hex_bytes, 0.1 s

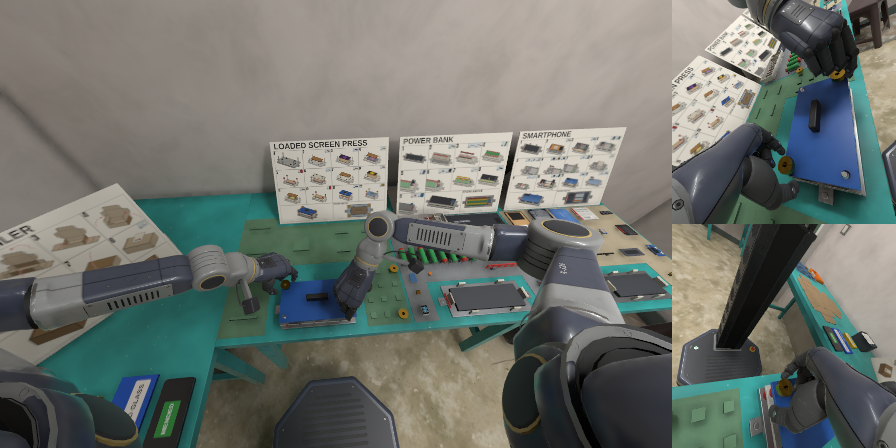R 49 586 222, 0 100 0, -57 -1 -82, 24, tips 15 21 125, 17 77 126, 7 44 74, -10 41 66, -21 39 60. L -149 587 280, 0 100 0, -77 0 -64, 26, tips 15 -21 124, 14 -80 126, 6 -44 74, -10 -40 66, -21 -39 59. Base. Camera 664, 0 76 65, 100 0 0

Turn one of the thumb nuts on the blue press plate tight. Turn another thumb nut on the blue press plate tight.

7BA7CA800800800800BAF8008008007F08017FE80080080080080080080080080083783E801800800800C0280080080080C8467F48008008008008008008008008007FF7FF803
